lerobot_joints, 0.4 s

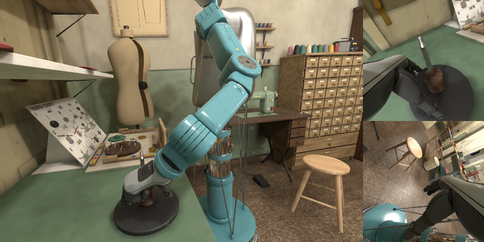R joints -41 30 -11 117 -141 97 12, 2 -254 0, 3 28 -96, -100 -4 -4, 96, tips 15 -12 123, 21 106 124, 4 106 125. L joints -27 38 48 55 95 -59 -50, 167 641 47, 14 -36 -92, -91 -42 2, 70, tips 15 12 123, 16 -104 124, 6 -43 76. Torso joints 459. Base. Camera -15 970 329, 23 -94 -24, -97 -23 -5
{"right_j1.pos": -41.2, "right_j2.pos": 29.5, "right_j3.pos": -11.4, "right_j4.pos": 116.7, "right_j5.pos": -141.5, "right_j6.pos": 96.5, "right_j7.pos": 12.4, "right_grip.pos": 100, "right_thumb_x.pos": 15.1, "right_thumb_y.pos": -12.0, "right_thumb_z.pos": 123.1, "right_index_x.pos": 21.2, "right_index_y.pos": 105.6, "right_index_z.pos": 124.2, "right_middle_x.pos": 4.0, "right_middle_y.pos": 106.3, "right_middle_z.pos": 125.3, "left_j1.pos": -27.3, "left_j2.pos": 38.0, "left_j3.pos": 48.1, "left_j4.pos": 54.7, "left_j5.pos": 94.7, "left_j6.pos": -59.3, "left_j7.pos": -49.7, "left_grip.pos": 73, "left_thumb_x.pos": 15.5, "left_thumb_y.pos": 11.7, "left_thumb_z.pos": 123.2, "left_index_x.pos": 15.7, "left_index_y.pos": -104.0, "left_index_z.pos": 124.4, "left_middle_x.pos": 5.9, "left_middle_y.pos": -43.4, "left_middle_z.pos": 76.4, "t1.pos": 459.1, "forward.pos": 0.0, "left.pos": 0.0, "turn_left.pos": 0.0}

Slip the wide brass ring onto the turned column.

{"right_j1.pos": -41.3, "right_j2.pos": 29.5, "right_j3.pos": -11.4, "right_j4.pos": 116.7, "right_j5.pos": -141.5, "right_j6.pos": 96.5, "right_j7.pos": 12.4, "right_grip.pos": 100, "right_thumb_x.pos": 15.0, "right_thumb_y.pos": -12.0, "right_thumb_z.pos": 123.1, "right_index_x.pos": 21.2, "right_index_y.pos": 105.6, "right_index_z.pos": 124.3, "right_middle_x.pos": 4.0, "right_middle_y.pos": 106.3, "right_middle_z.pos": 125.3, "left_j1.pos": -29.0, "left_j2.pos": 37.9, "left_j3.pos": 48.9, "left_j4.pos": 57.4, "left_j5.pos": 94.6, "left_j6.pos": -59.5, "left_j7.pos": -47.6, "left_grip.pos": 73, "left_thumb_x.pos": 15.6, "left_thumb_y.pos": 12.0, "left_thumb_z.pos": 123.3, "left_index_x.pos": 15.5, "left_index_y.pos": -105.8, "left_index_z.pos": 123.6, "left_middle_x.pos": 5.8, "left_middle_y.pos": -43.2, "left_middle_z.pos": 74.0, "t1.pos": 459.1, "forward.pos": 0.1, "left.pos": -0.1, "turn_left.pos": 0.0}
